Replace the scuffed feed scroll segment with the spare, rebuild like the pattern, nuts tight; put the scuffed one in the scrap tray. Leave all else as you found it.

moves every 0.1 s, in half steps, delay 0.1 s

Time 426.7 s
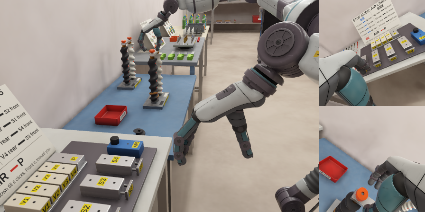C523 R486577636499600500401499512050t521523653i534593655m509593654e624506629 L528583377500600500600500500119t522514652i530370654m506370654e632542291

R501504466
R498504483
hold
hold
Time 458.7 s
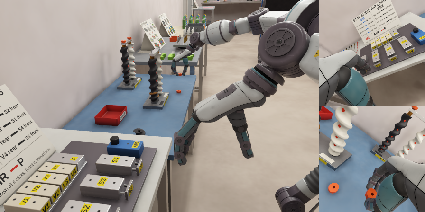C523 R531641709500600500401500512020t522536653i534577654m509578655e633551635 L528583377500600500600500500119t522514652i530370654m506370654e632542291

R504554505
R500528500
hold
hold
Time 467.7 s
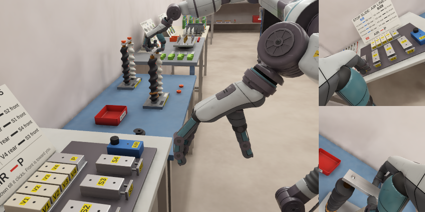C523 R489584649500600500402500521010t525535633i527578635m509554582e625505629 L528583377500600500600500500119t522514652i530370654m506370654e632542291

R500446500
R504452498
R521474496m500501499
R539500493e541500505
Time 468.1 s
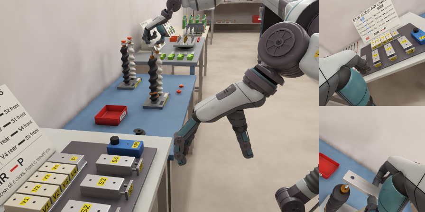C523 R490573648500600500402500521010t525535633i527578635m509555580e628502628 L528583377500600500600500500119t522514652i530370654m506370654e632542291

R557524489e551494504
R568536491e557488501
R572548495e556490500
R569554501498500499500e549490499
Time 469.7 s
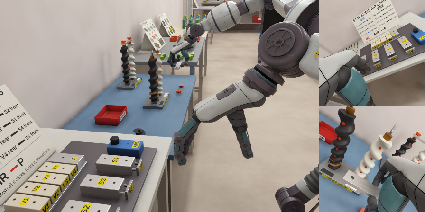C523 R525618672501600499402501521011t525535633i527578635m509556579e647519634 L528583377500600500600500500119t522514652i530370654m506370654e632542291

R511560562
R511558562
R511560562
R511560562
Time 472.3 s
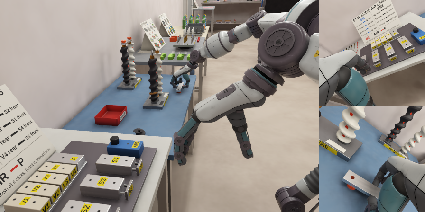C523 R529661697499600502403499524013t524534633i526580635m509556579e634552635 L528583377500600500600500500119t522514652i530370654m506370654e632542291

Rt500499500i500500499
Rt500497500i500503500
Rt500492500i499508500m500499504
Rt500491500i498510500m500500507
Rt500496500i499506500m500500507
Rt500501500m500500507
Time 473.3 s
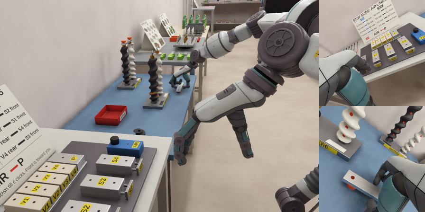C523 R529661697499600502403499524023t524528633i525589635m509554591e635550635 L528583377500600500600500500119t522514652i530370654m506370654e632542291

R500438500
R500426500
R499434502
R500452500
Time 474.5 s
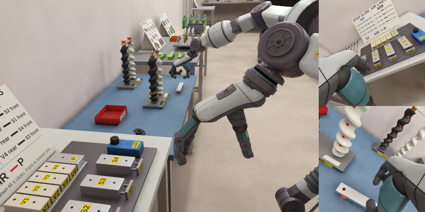C523 R529643697499600502403499524031t524524639i525596644m509554602e639540636 L528583377500600500600500500119t522514652i530370654m506370654e632542291

Rt497464513i507532511m496565553
Rt499474504i507517503m498563532
Rt498487500i506508499m504540508
Rt499495499i503503499m504519500
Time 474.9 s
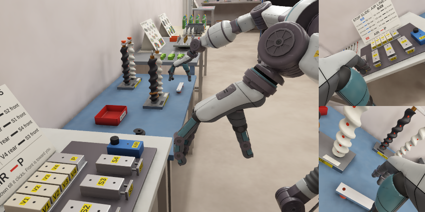C523 R529643697499600502403499523111t523490653i532625655m505618655e639540636 L528583377500600500600500500119t522514652i530370654m506370654e632542291

hold
hold
hold
R499478486t500508501i500497500m500495500
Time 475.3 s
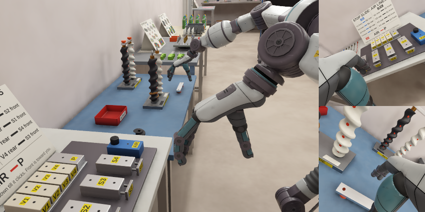C523 R529643697499600502403499524119t521487652i534627654m509630654e639540636 L528583377500600500600500500119t522514652i530370654m506370654e632542291

R502454469500498500500t500511501i500494500m500492500
R502428453t500513501i500492500m500489500
R502414441498498499500t500511500i500493499m500489500
R502404437498496499500t500511500i500493499m500489500
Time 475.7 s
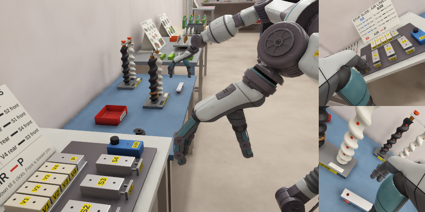C523 R529633690499600502403498523100t522499653i533619655m509620654e643531635 L528583377500600500600500500119t522514652i530370654m506370654e631542291

R502406437t500511500i500492499m500489500
R500406436t500511500i500490500m500489500
R500406436497498498500t500512500i500490500m500489500
R501404434496496500500t500511500i500489500m500489500
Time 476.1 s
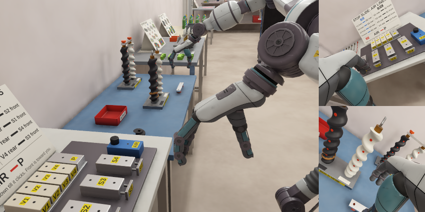C523 R530610675500600502402499521070t522514653i533606655m509605654e651508631 L528583377500600500600500500119t522514652i530370654m506370654e631542291

R501404434t500509500i500489500m500489500
R499404435498498499500t500508500i500489500m500489500
R496406435498496499500t500501500i500494500m500495500e517430471
R485408434t500501500i500495500m500495500
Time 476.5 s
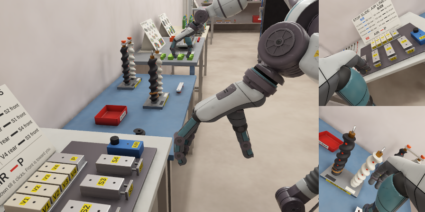C523 R530592662500600502402499519049t522524653i533594655m509593654e655496627 L528583377500600500600500500119t522514652i530370654m506370654e631542291

R472412433498496499500t500502500i500496500
R455422434
R437432438497496501500
R420450442t500508499i500496499m500496499e445486496
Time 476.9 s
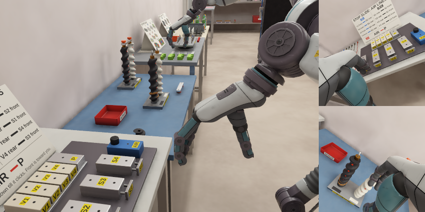C523 R521573646500600502401499516043t522526653i533589655m509589654e652483621 L528583377500600500600500500119t522514652i530370654m506370654e631542291

R408464447498496499500t499500500i501500500m501500500e428490497
R398480452498496499500t499500500
R393490461m500502501e418534515
R400498470499498502500t500499500i500501500e419538513
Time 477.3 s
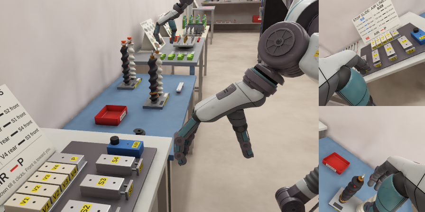C523 R500567636501600501401501513041t521527653i534589655m509589654e635485622 L528583377500600500600500500119t522514652i530370654m506370654e631542291

R412506477e421520500
R438526483e439510494
R465546489e460512498
R486558496e477516503
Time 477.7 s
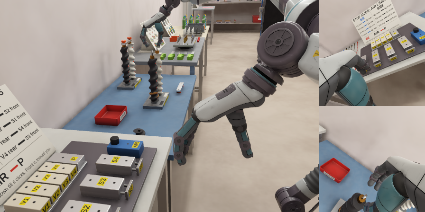C523 R486573631501600500401501513042t521527653i534589654m509589655e621488621 L528583377500600500600500500119t522514652i530370654m506370654e631542291

R497558501e487516506
R503558502499498502500e490516506
R502550501e491514504
R500530500e494510503
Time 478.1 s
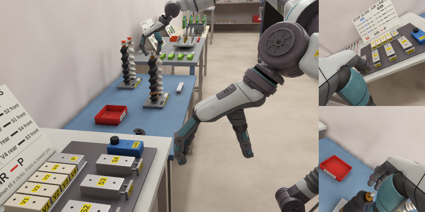C523 R486585631500600500401500512042t521527653i534589654m509589655e619491622 L528583377500600500600500500119t522514652i530370654m506370654e632542291

Re499504502
hold
hold
R500502500t500502500i500499500m500498500
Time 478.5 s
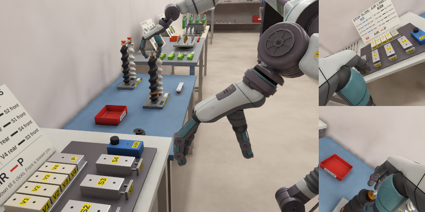C523 R486585631500600500401500512042t521527653i534589654m509589655e618492623 L528583377500600500600500500119t522514652i530370654m506370654e632542291

Rt500505500i500495500m500494500
hold
Rt500504500i500495500m500494500
Rt500503500i500495500m500494500
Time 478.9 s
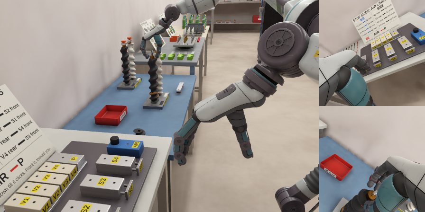C523 R486586631500600500401500512033t521531653i534585655m509584655e618492623 L528583377500600500600500500119t522514652i530370654m506370654e632542291

Rt500503500i500495500m500494500
Rt500504500i500495500m500494500
Rt500504500i500495500m500494500
Rt500504500i500495500m500494500
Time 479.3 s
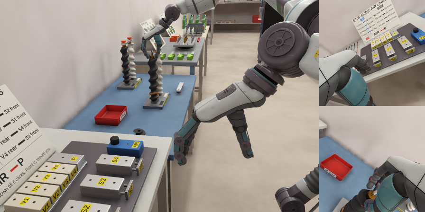C523 R486586631500600500401500512021t521535653i534578655m509576655e618492623 L528583377500600500600500500119t522514652i530370654m506370654e632542291

Rt500504500i500495500m500494499
Rt500499500i500495500m500499499
Ri500495500
Rt500502500i500499500m500499500
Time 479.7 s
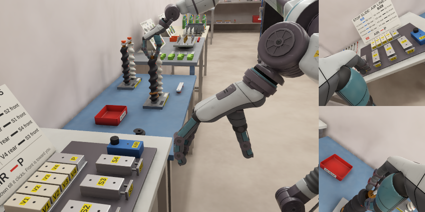C523 R486586631500600500401500512017t521536653i534574655m509573655e618492623 L528583377500600500600500500119t522514652i530370654m506370654e632542291

Rt500507499i499498499m500496499
Rt501509498i499498498m500495498
Rt501509498i499496499m500495498
Rt500509498i499496499m500495498
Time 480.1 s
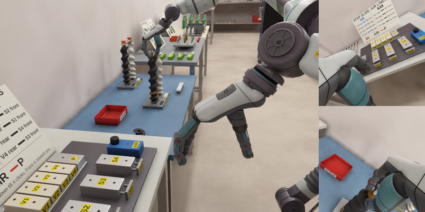C523 R486586631500600500401500512014t522538653i534573654m509572654e618492623 L528583377500600500600500500119t522514652i530370654m506370654e632542291

hold
R500498500
R500492500t500509498m499494498
R500476500
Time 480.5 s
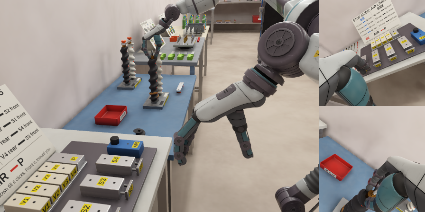C523 R486585631500600500401500512013t522538653i534572655m509572655e618492623 L528583377500600500600500500119t522514652i530370654m506370654e632542291

R500462500
R500452500t499510497i499495498
R500452500
R500450500
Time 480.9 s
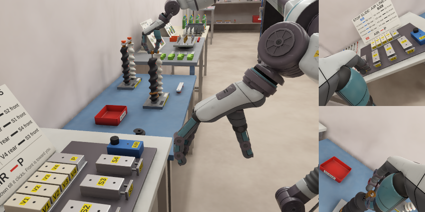C523 R486578631500600500401500512013t522538653i533572654m508572655e620491622 L528583377500600500600500500119t522514652i530370654m506370654e632542291

R500452500m500494497e507480492
R503452499t500511497e508478491
R508454493e516480493
R530472485
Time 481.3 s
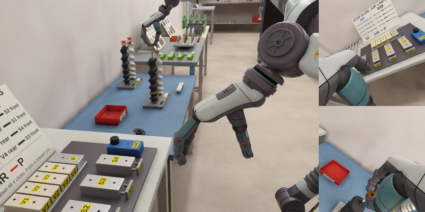C523 R487566631500600500401500512013t522538653i533572654m509572654e623486621 L528583377500600500600500500119t522514652i530370654m506370654e632542291

R552492475t499512497
R572514463
R581530457m500493497e563470490
R574554455
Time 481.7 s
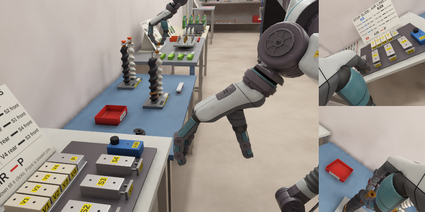C523 R498567625499600500401499512012t521539653i533572654m509572654e632483621 L528583377500600500600500500119t522514652i530370654m506370654e632542291

R561572459
R540592468
R522600474e465486489
R513606478
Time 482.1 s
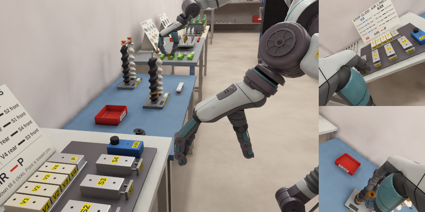C523 R510586617500600500401500512013t521539653i533572654m509572654e636477618 L528583377500600500600500500119t522514652i530370654m506370654e632542291

R508604482
R508606479
R508604479
R508606479
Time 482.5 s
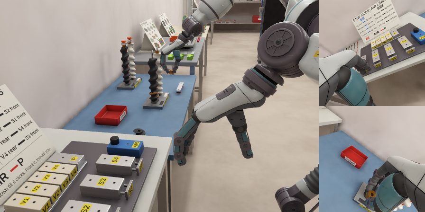C523 R511609612501600500401501512013t521539653i533572654m509572654e625482619 L528583377500600500600500500119t522514652i530370654m506370654e632542291

R508606482
R507606483500500500500
R505604480
R504602481
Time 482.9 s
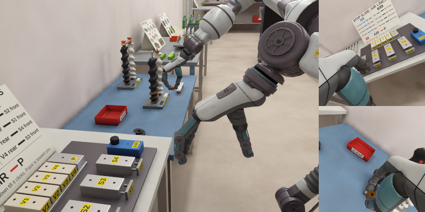C523 R513631609501600500401501512013t521539653i533572654m509572654e629511631 L528583377500600500600500500119t522514652i530370654m506370654e632542291

R504596486
R502578492
R502556497
R500528500
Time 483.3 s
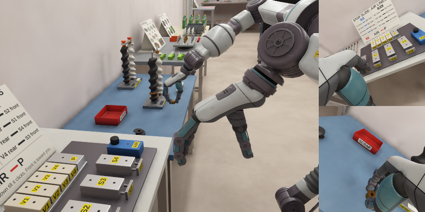C523 R513648607501600500401501512013t521538653i533572654m509572654e634537635 L528583377500600500600500500119t522514652i530370654m506370654e632542291

hold
hold
hold
R500522500502500501500t499512497i500497499
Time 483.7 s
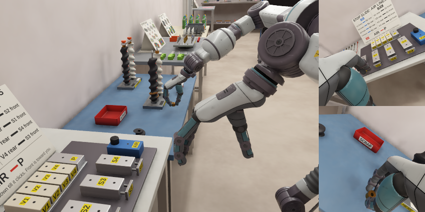C523 R513649607501600500401501512013t521538653i533572654m509572654e635539635 L528583377500600500600500500119t522514652i530370654m506370654e632542291

R500542500
R502552501
R497538501501500503500
R498522499
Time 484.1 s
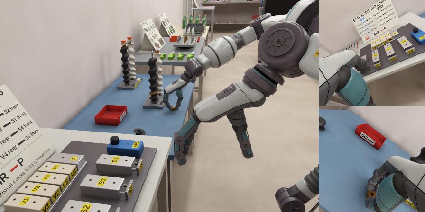C523 R513657607500600500401500512012t521539653i534572654m509572655e640554635 L528583377500600500600500500119t522514652i530370654m506370654e632542291

hold
hold
R501500498
Rt499509497i499498499m500494497
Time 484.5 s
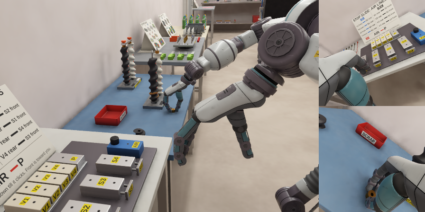C523 R513659607499600501401499512012t521539653i534572654m509572655e641559634 L528583377500600500600500500119t522514652i530370654m506370654e632542291

R500500500t500503499i500499500m500498499
Rt500499500i500501500m500501500
R500498500
R500498500t500499500i500501500m500501500
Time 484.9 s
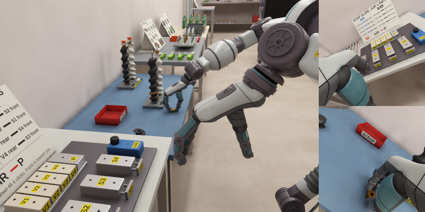C523 R513659607499600501401499512016t522537653i534573654m509573655e641559634 L528583377500600500600500500119t522514652i530370654m506370654e632542291

Rt500499500i500501500m500501500
R500496500t500497500i500503500m500503500
R499478502t500494500i500508500m500509500
R499458502t500492500i500511500m500512500
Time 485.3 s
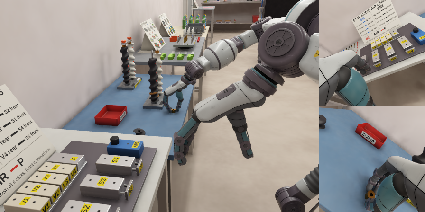C523 R513657607499600501401499512022t521534653i534577654m509577655e640556634 L528583377500600500600500500119t522514652i530370654m506370654e632542291

R495438501504496500500t500490500i500512500m500513500
R487424502507494500500t500490500i499512500m500511500e454370499
R478412506514488499500t500489500i499511500m500511500e464388495 Le499506502
R471408511521484500500t500489500i500511500m500511500e473408491
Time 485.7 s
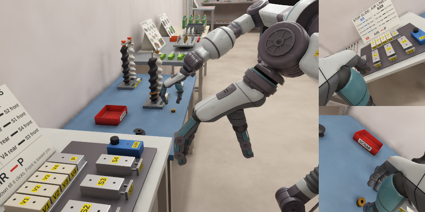C523 R510641608499600507400498507050t521522653i534592654m509593655e633532635 L528583377500600500600500500119t522514652i530370654m506370654e632542291

R466408510522482501500t500489500i500511500m500511500e467408485
R463406511522480501500t500493500e467406481
R463408511523480500500t500497500e469406477
R463406511525480501500e469408473
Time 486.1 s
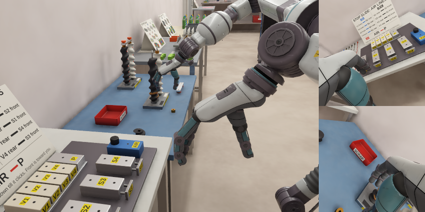C523 R504624610496598521400497495070t521512653i534603654m509603655e628518632 L528583377500600500600500500119t522514652i530370654m506370654e631543291

R463406511524480502500e472406468
R463408511524480502500
R463410511522480501500
R466412510522482501500
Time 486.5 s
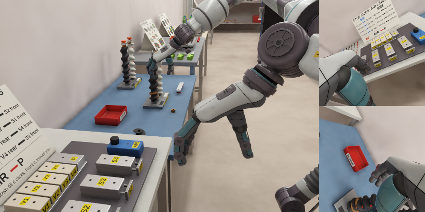C523 R495602614489591539403498478070t521512653i534603654m509603655e621494624 L528583377500600500600500500119t522514652i530370654m506370654e631543291

R472426509518486501500
R480446507513488501500
R488470505509494501500
hold
